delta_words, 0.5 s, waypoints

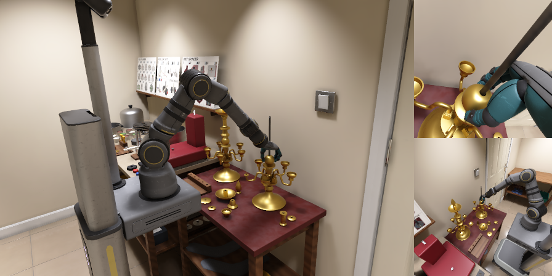R 252 484 1152, -2 95 31, 100 0 7, 39, tips 12 14 104, 20 65 105, 5 65 105. Base. Camera 704, -2 31 95, 100 6 0

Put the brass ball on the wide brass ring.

R right 0 tipaway 0 open 20t500489500i500509500m500510500 B500500500
